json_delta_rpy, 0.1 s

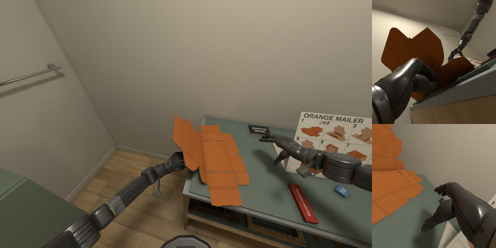R 456 -388 926, 40 15 -91, 86 29 42, 96, tips 15 -12 123, 21 106 124, 4 107 126, -13 107 122, -28 104 102. L 450 -32 835, 27 -91 -31, -9 30 -95, 0, tips 14 -41 124, 21 -51 126, 4 -49 125, -12 -51 122, -28 -53 109. Base. Head 0 38. Camera 96 -2 1396, 76 0 -65, 0 -100 0

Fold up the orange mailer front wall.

{"right": {"position": {"x": 9.2, "y": 4.4, "z": -3.7}, "rotation": {"roll": 1.5, "pitch": -2.2, "yaw": 1.4}}}
